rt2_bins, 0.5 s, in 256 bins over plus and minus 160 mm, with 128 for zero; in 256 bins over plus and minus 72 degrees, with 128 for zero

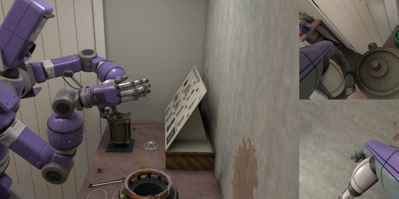R 545 -237 489, 83 53 17, 52 -85 10, 96, tips 15 -12 123, 21 106 124, 4 106 125, -13 107 122. L 427 188 162, 0 -1 -100, 84 -54 0, 2, tips 18 -34 106, 19 -57 109, 7 -45 63, -10 -43 56. Base. Camera 525 -1099 747, 7 93 -35, 100 -8 0

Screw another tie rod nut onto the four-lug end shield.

0 128 128 128 128 128 128 0 128 128 128 128 128 128 128 128 128 128 128 128 128 128 131 128 128 129 246 128 134 131 127 120 132 128 128 128 128 128 128 128 128 128
